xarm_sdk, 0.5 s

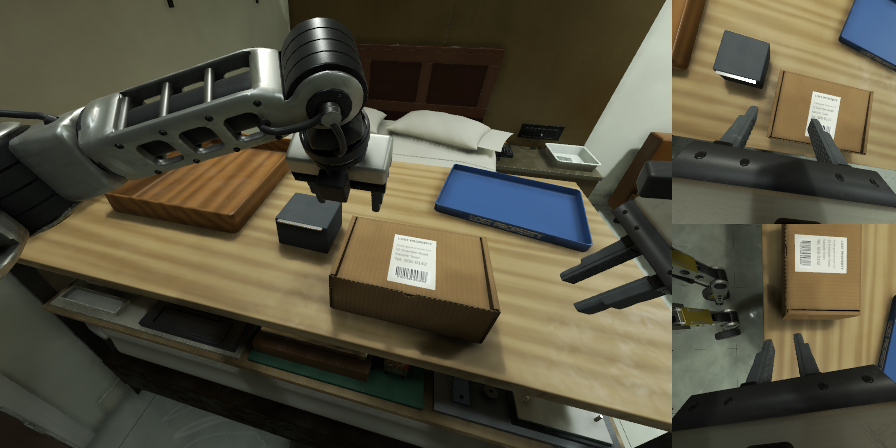R 348 -280 1021, 21 36 -91, 98 -4 21, 28. L 476 -7 1059, 49 -13 -86, -25 -97 0, 70. Base. Head 2 39. Camera 126 2 1290, 78 2 -62, 3 -100 0
right.set_servo_cartesian([347.9, -280.0, 1020.6, 166.7, -21.3, 92.7])
right.set_gripper_position(216)
left.set_servo_cartesian([476.4, -7.2, 1058.7, -179.9, -30.3, -14.6])
left.set_gripper_position(544)
base.move(0.0, 0.0, 0.0)
head.move(1.5, 38.6)

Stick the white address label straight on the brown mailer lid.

finish()
